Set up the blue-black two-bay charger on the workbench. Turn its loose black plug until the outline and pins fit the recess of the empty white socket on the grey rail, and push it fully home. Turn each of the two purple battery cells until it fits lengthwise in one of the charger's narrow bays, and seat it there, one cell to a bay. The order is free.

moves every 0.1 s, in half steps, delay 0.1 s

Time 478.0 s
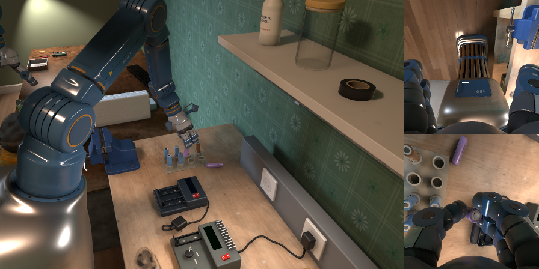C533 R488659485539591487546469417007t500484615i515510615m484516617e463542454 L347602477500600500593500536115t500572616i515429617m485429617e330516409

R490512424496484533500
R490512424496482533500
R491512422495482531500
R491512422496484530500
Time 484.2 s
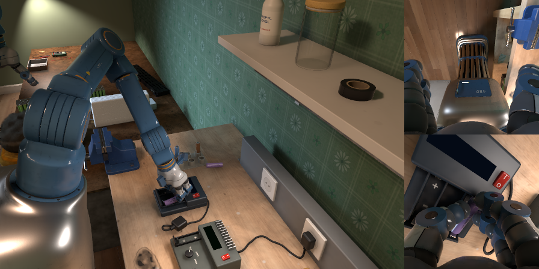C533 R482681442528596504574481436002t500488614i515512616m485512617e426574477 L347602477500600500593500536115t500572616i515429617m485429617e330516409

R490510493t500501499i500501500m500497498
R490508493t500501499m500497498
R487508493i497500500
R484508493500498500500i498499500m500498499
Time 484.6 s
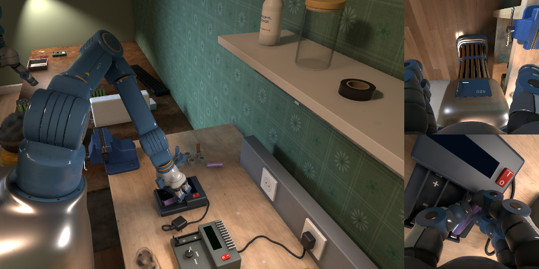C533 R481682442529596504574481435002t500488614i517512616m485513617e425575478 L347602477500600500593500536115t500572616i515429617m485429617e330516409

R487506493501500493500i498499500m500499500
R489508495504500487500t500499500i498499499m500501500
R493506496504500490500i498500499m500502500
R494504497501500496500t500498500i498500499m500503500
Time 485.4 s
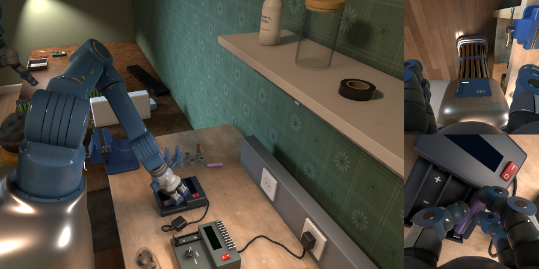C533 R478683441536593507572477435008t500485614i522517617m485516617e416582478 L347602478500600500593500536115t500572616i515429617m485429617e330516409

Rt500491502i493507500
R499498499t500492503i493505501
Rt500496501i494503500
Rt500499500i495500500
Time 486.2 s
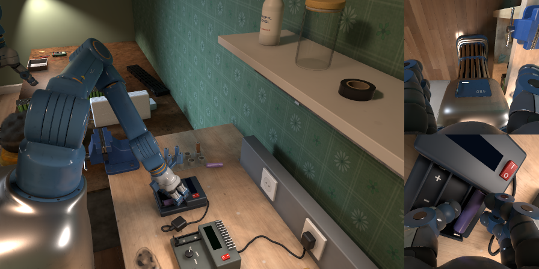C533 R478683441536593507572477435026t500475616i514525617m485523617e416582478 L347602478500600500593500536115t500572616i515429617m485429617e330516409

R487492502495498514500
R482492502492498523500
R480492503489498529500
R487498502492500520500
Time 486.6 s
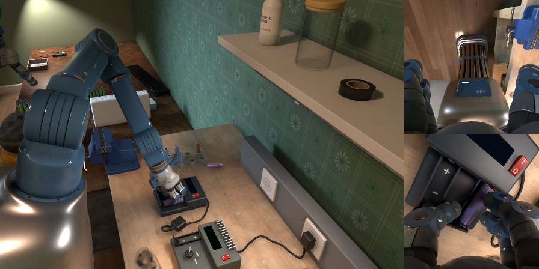C533 R475681441524597503576483437025t500475616i515523617m485523617e422574478 L347602478500600500593500536115t500572616i515429617m485429617e330516409

R496508502497500509500
R499514501
R499514499
R499510499i500501501
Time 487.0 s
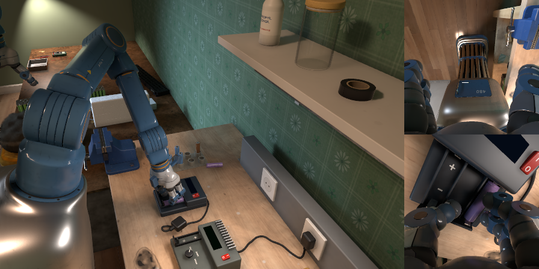C533 R474683442518598500577486437025t500475616i516522616m485523617e428570477 L347602477500600500593500536115t500572616i515429617m485429617e330516409

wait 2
Ri498503502
Ri498503503
hold
Ri498504503
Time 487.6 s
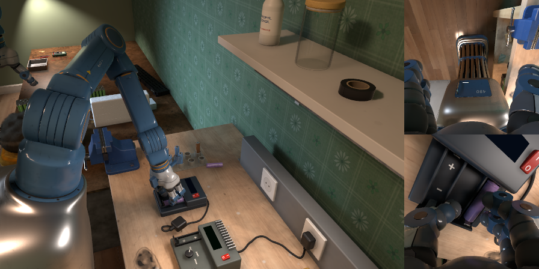C533 R474683441518598500577486437024t500475616i516522616m485523617e428571477 L347602477500600500593500536115t500572616i515429617m485429617e330516409

R499500501i497504503
R500490500t500501500i498503503m500499500
R504470496501500499500t500502499i499500500
R507446496503498491500t500504498i500497498m500497499
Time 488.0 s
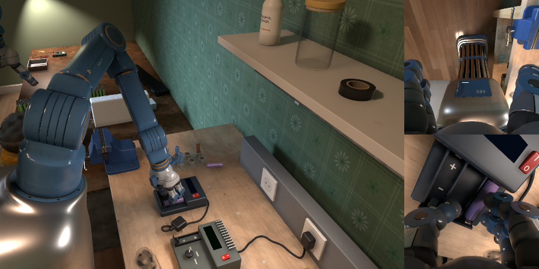C533 R474681441518598500577486438025t500475616i514524619m485523617e428570477 L347602478500600500593500536115t500572616i515429617m485429617e330516409

R513440504503488489500t500503499i501497498m500498499
R523446514501474487500t500499500i501500499m500501500
R533464532496456493500t500497501i501502500m500503501e491474492
R542482549489440500500t500496501m500504501e508484494
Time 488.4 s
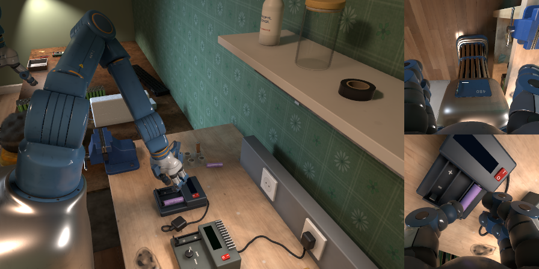C533 R478669443525597504584480449021t500478615i515522617m485521616e423561475 L347602477500600500593500536115t500572616i515429617m485429617e330516409

R546492556485434505500i500502501
R546496556485432505500
R545496557485432505500
R544496558485430505500
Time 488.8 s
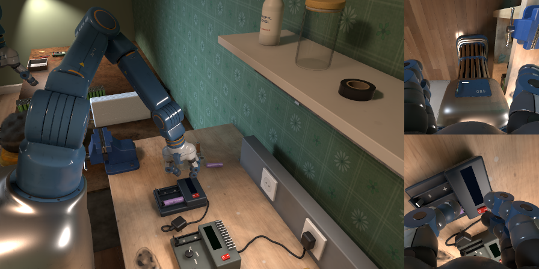C533 R488667456520598505598480499027t500474616i515524617m485524617e426559474 L347602477500600500593500536115t500572616i515429617m485429617e330516409

R545496560486430506500
R545500560486430506500e521526507
R544504558489430506500e527532506
R544510556492432506500e534534505
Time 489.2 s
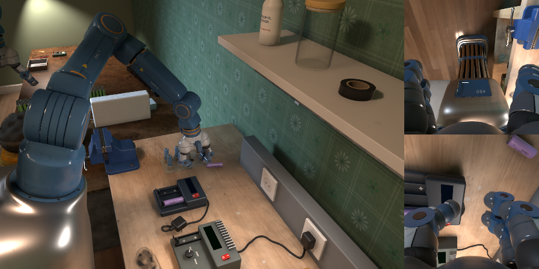C533 R497667469513599503585487552028t500474616i515524618m485525617e431563475 L347602477500600500593500536115t500572616i515429617m485429617e330516409

R545514557494432506500e538536503
R545516560494430506500
R545516560496428507500
R545518560495428509500
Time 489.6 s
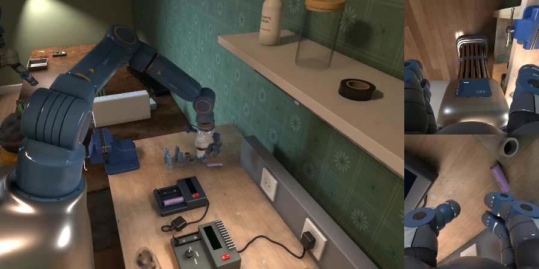C533 R506669481508600503552493585028t500474616i515524618m485525617e439571476 L347602478500600500593500536115t500572616i515429617m485429617e330516409

R544516556494432506500e548550493
R539514552497438506500
R531510540499452504500
R522506526497468503500
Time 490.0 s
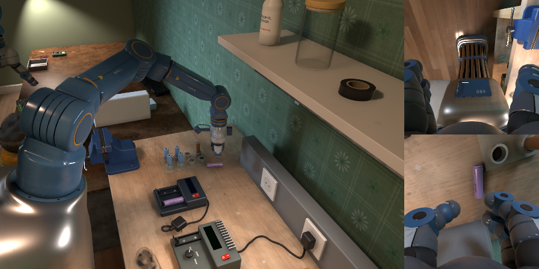C533 R517673494501600501499499600028t500474616i515524618m485525617e450581474 L347602478500600500593500536115t500572616i515429617m485429617e330516409

R510502513499484501500
R502500504
hold
hold
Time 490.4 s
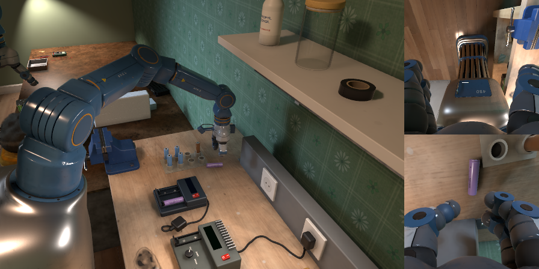C533 R518674497500600499488501599028t500474616i515524618m485525617e455584472 L347602478500600500593500536115t500572616i515429617m485429617e330516409

R497506500501500501500
R493516499
R486528497500500503500
R480538498499500504500
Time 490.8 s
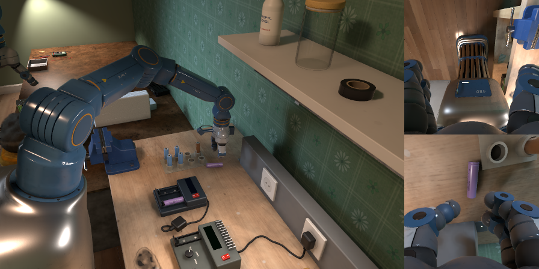C533 R517677497499600500488500599028t500474616i515524618m485525617e455585472 L347602477500600500593500536115t500572616i515429617m485429617e330516409

R483540498
R487536499500500503500
R493530499
R499528499
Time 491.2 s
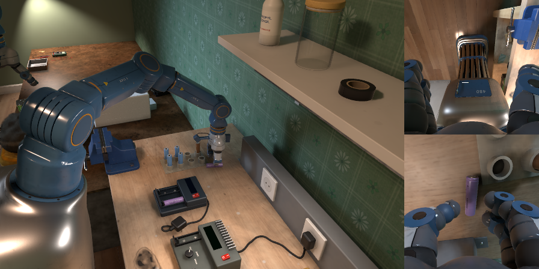C533 R514685497496600500488500599028t500474616i515524618m485525617e455589472 L347602478500600500593500536115t500572616i515429617m485429617e330516409

R499526499e499528499
R500522500e500522497
R500516500
R501510499
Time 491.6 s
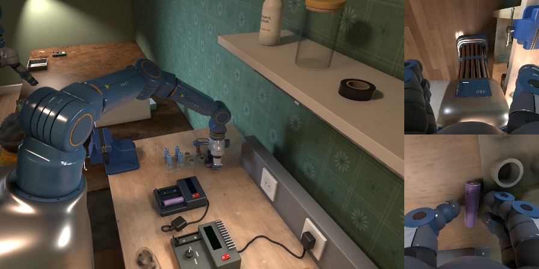C533 R514690497496600499487500599028t500474616i515524618m485525617e455594472 L347602478500600500593500536115t500572616i515429617m485429617e330516409

R500506497
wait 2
Rt500502500i500498500m500497500
Rt500508500i500492500m500492500
Rt500505500i500497500m500496500
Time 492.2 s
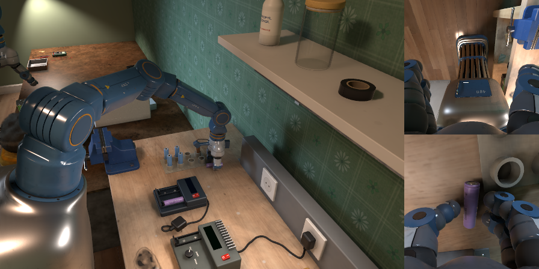C533 R514691497496600500488499599027t500474616i516524617m485525617e456595471 L347602477500600500593500536115t500572616i515429617m485429617e330516409

Rt500503499i499497499m500497499
Rt500507497i499494498m500494497
Rt500508495i499492497m500492496
Rt500508496m500493497
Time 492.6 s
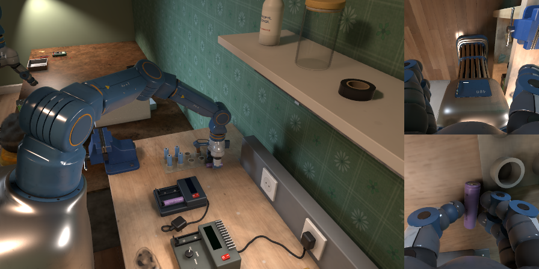C533 R514691497496600500488500599017t500480615i516519616m485519617e456595471 L347602477500600500593500536115t500572616i515429617m485429617e330516409

hold
Rt500505498
hold
hold
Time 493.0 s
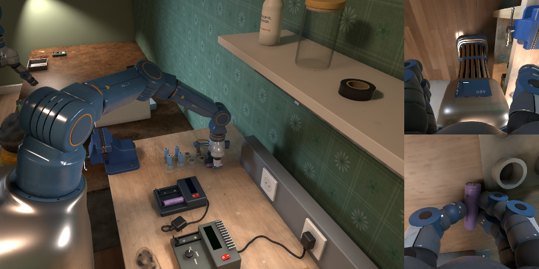C533 R514691496496600500488500599012t500482614i515517616m485517616e456595471 L347602478500600500593500536115t500572616i515429617m485429617e330516409

R500492500
R500482500
R500470500
R501462499i500495498
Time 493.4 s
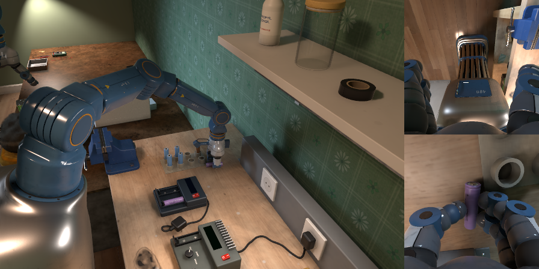C533 R514690497496600500488500599012t500482614i515516616m485517616e455594472 L347602478500600500593500536115t500572616i515429617m485429617e330516409

R501466499
R500476500
Rt500505497
hold
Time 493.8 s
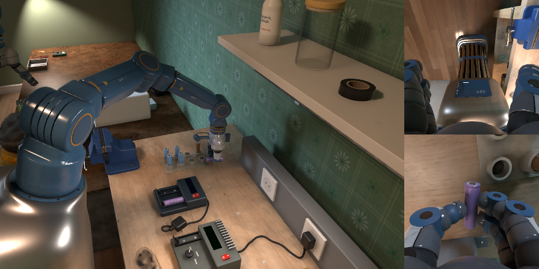C533 R514683496496600500487500599011t500483614i515516616m485516616e454588472 L347602477500600500593500536115t500572616i515429617m485429617e330516409

hold
R498490496t500502499i500499499m500498499
R496482490500502497500t500500501m500500501
R490472482501510493500t500497504i500502503m500501503e472470512
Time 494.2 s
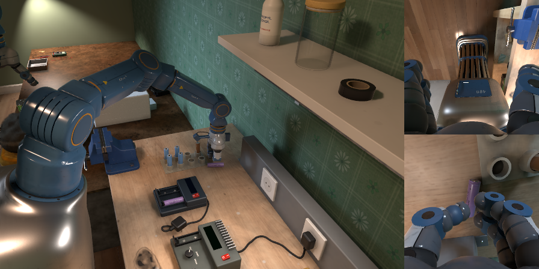C533 R514682496496600500488500599003t500487612i515512614m485513614e454587473 L347602478500600500593500536115t500572616i515429617m485429617e330516409

R481468474503522494500t500494504i500504503m500504503e461462512
R474470469504542493500t500498501i500501501m500501500
R467478465504558493500t500499501i500501501m500501501
R467482465506564494500t500501500m500499500
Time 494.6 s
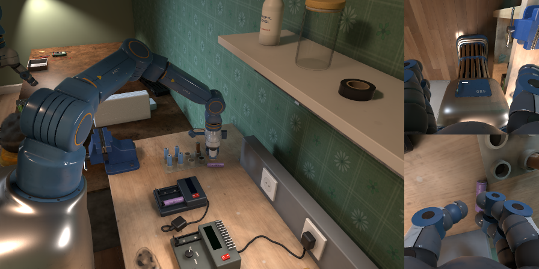C533 R510676491501600502506498600009t500483615i515515617m485515617e446579475 L347602478500600500593500536115t500572616i515429617m485429617e330516409

R480490478503542497500t500503499i500498499m500498499
R493496493500514500500t500501501i500499501m500499501
Rt500499500i500499500m500499500
R500500500500500500500t500496501i500503501m500503501
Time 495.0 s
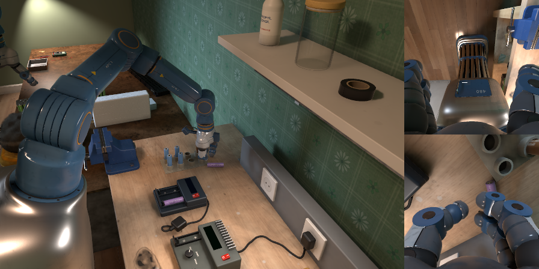C533 R505673486505600504536495593006t500485615i515514616m485514616e441573476 L347602477500600500593500536115t500572616i515429617m485429617e330516409

R504504504500494500500t500491501i500509501m500509501
R512510511500486500500t500490501i500511501m500511501
R523522522500474503500i500509500m500509500
R533532535500460506500t500495500
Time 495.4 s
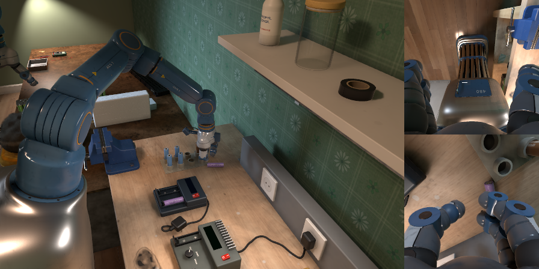C533 R506674487505600504533495594015t500480616i515518617m485518617e442575475 L347602477500600500593500536115t500572616i515429617m485429617e330516409

R536536537499458504500m500503500
R532536533500464503500
R519534521501476501500
R509532508501488501500
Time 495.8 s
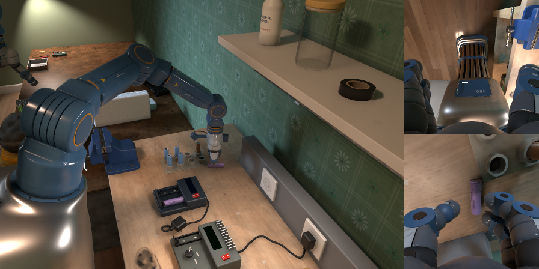C533 R513682495500600503503497600028t500474616i515524617m485525617e452585473 L347602478500600500593500536115t500572616i515429617m485429617e330516409

R503530503e504530496
R501528501
R500522500
R500514500
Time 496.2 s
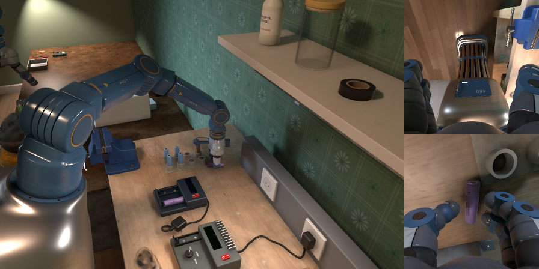C533 R515689497499600504498496600029t500474616i515525617m485525617e454592472 L347602478500600500593500536115t500572616i515429617m485429617e330516409

hold
hold
hold
Rt500504500i500496500m500496500
Rt500505500i500495500m500495500
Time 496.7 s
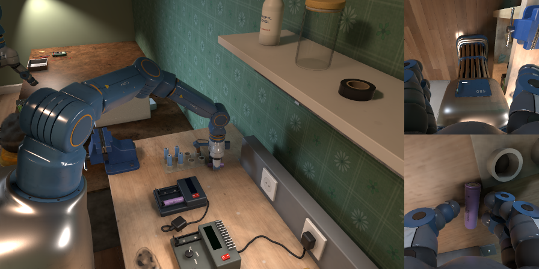C533 R515691497500600504498496600028t500474616i515525617m485525617e455593472 L347602478500600500593500536115t500572616i515429617m485429617e330516409

Rm500495500
Rt500505500i500495500m500495500
Rt500505500i500495500m500495500
Rt500505500i500495500m500495500
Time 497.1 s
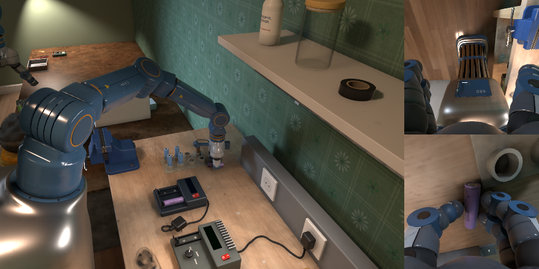C533 R515691497500600504498496600020t500478616i515521617m485521618e455593472 L347602478500600500593500536115t500572616i515429617m485429617e330516409

Rt500505500i500495500m500494500
Rt500501499i500499499m500499499
Rt500501499i500498499m500498499
hold
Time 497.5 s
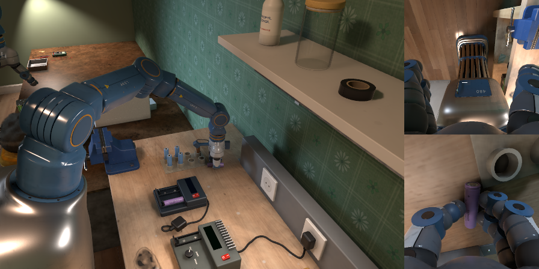C533 R515691497500600504498496600013t500481617i515517618m485518619e455593472 L347602477500600500593500536115t500572616i515429617m485429617e330516409

Ri500499499
hold
hold
R500502500
hold
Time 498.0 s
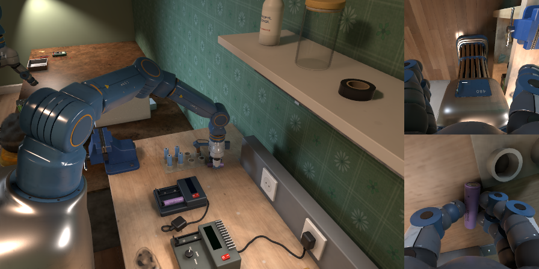C533 R515691497500600504498496600014t500481616i515518617m485518618e455593472 L347602478500600500593500536115t500572616i515429617m485429617e330516409

R501498496
R501494493500504500500
R503490489500526500500
R501490484500550500500
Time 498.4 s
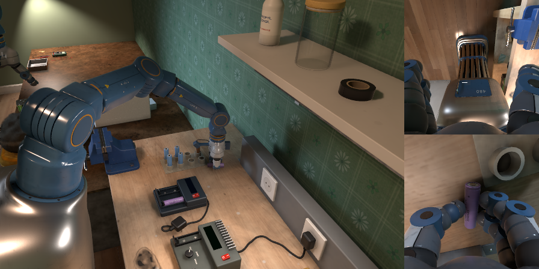C533 R515691496500600504499496600014t500481616i515518617m485518618e455593472 L347602478500600500593500536115t500572616i515429617m485429617e330516409

R501494479500570500500
R502496477499584499500e486502506
R501498479499588499500e483504506
R500498480500588500500e487502505
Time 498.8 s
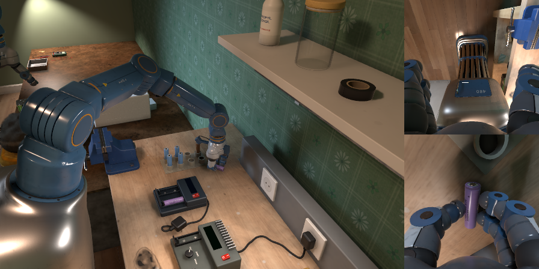C533 R515689492502600503548496588014t500481616i515518617m485518618e453591473 L347602477500600500593500536115t500572616i515429617m485429617e330516409

R500498480500590500500e492500503
R498500482500590500500e489502503
R498500482500590500500e489504503
R497500483500590500500e489504503
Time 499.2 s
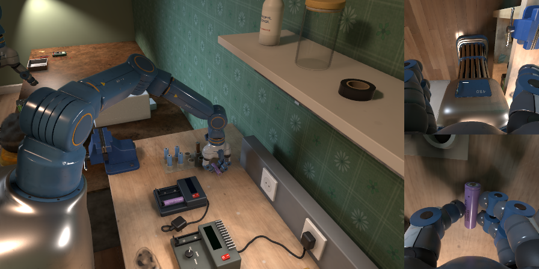C533 R515689488503600502592496538014t500481616i515518617m485518618e450592474 L347602478500600500593500536115t500572616i515429617m485429617e330516409

R497498486500590500500e492506503
R495500485500590500500
R493500482499588499500
R493500485500586500500
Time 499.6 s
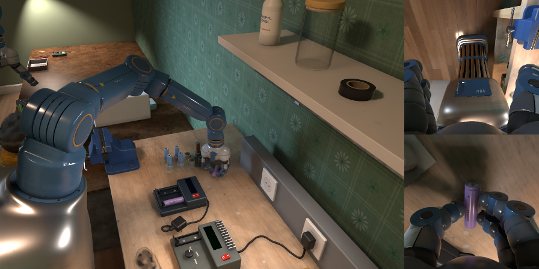C533 R514689484504600499593496463014t500481616i515518617m485518618e448593474 L347602478500600500593500536115t500572616i515429617m485429617e330517408

R493500485500588500500e493504502
R493500485500586500500e490508502
R493502487500572500500e493508502
R496502490500552500500
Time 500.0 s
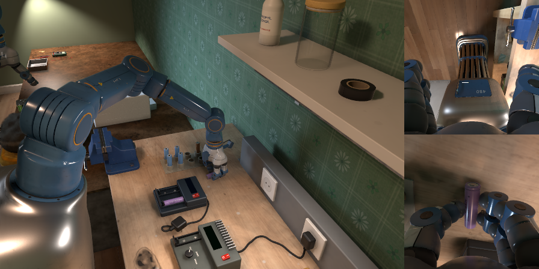C533 R512689481502600497552496414014t500481616i515518617m485518618e447593475 L347602478500600500593500536115t500572616i515429617m485429617e330516409

R497500494499528501500
hold
R500498497500502500500
R500500497
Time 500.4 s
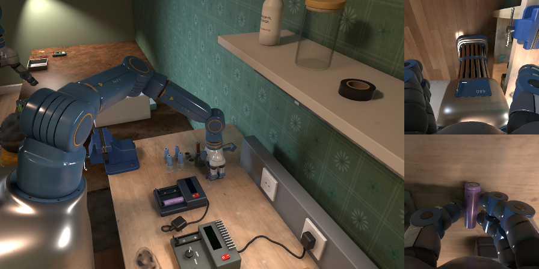C533 R512690480501600496535496406014t500481616i515518617m485518618e447594475 L347602478500600500593500536115t500572616i515429617m485429617e330516409

R500498500
R500486500501498499500
R500470497501500496500
R496450493503500491500
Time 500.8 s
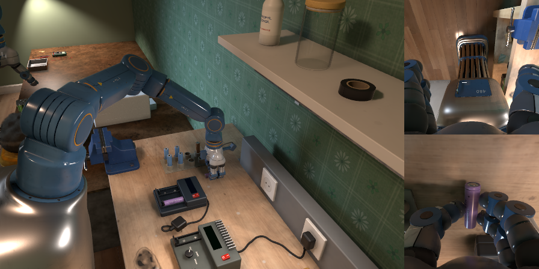C533 R512689479502600497535496406014t500481616i515518617m485518618e446592475 L347602478500600500593500536115t500572616i515429617m485429617e330516409

R488436489504500487500e459448511
R471440478505500486500e444442510
R450458466507500484500e431448509
R431476453505500483500
